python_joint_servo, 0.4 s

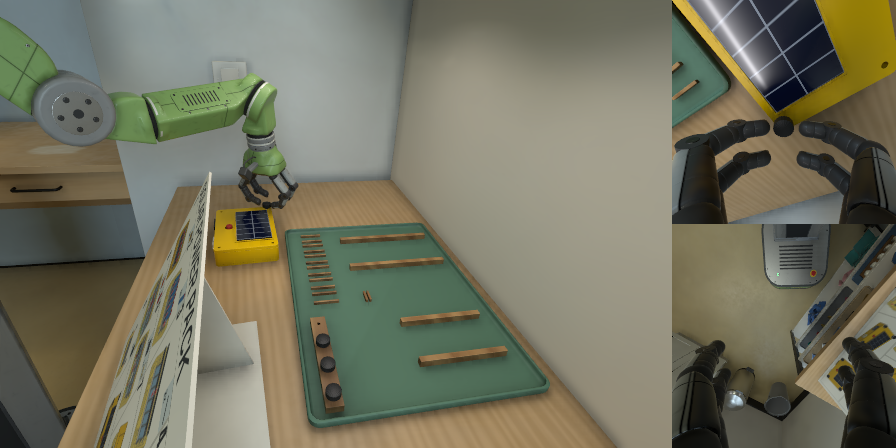R joints -20 -44 89 73 105 165 34, 377 -91 1057, 0 0 -100, 0 100 0, 126, tips 18 -74 147, 18 74 147, -18 74 147, -18 -74 147. L joints 85 3 24 67 143 104 84, 104 656 848, -5 14 -99, -93 -37 0, 27, tips 18 22 130, 18 -22 131, -18 -21 131, -18 22 130. Torso joints 825. Base. Camera 743 175 1237, -58 65 -49, 73 68 5
right.servo_j([-0.341, -0.760, 1.551, 1.274, 1.831, 2.877, 0.601])
right.gripper.move(0.126)
right.move_thumb(0.018, -0.074, 0.147)
right.move_index(0.018, 0.074, 0.147)
right.move_middle(-0.018, 0.074, 0.147)
right.move_ring(-0.018, -0.074, 0.147)
left.servo_j([1.485, 0.045, 0.427, 1.175, 2.503, 1.824, 1.464])
left.gripper.move(0.027)
left.move_thumb(0.018, 0.022, 0.130)
left.move_index(0.018, -0.022, 0.131)
left.move_middle(-0.018, -0.021, 0.131)
left.move_ring(-0.018, 0.022, 0.130)
torso.move(0.825)
base.move(0.000, 0.000, 0.000)

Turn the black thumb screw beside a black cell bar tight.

left.servo_j([1.460, 0.117, 0.368, 1.158, 2.347, 1.968, 2.318])
left.move_middle(-0.018, -0.022, 0.130)
